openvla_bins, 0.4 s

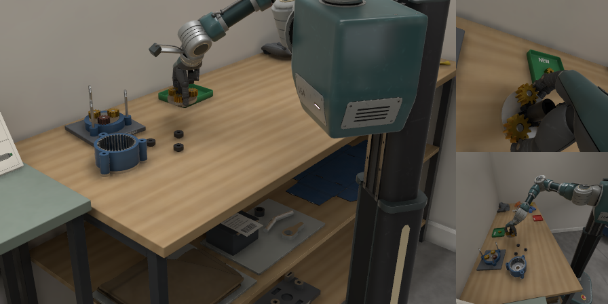R -129 -161 1725, 0 89 46, -28 -44 85, 75, tips 16 3 125, 24 93 125, 6 93 125, -10 43 56, -22 42 51. Base. Camera 731, 1 -89 -45

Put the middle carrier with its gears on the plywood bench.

158 163 152 128 128 128 161 128 128 128 128 128 128 128 128 128 128 128 128 128 128 128 128 128 128
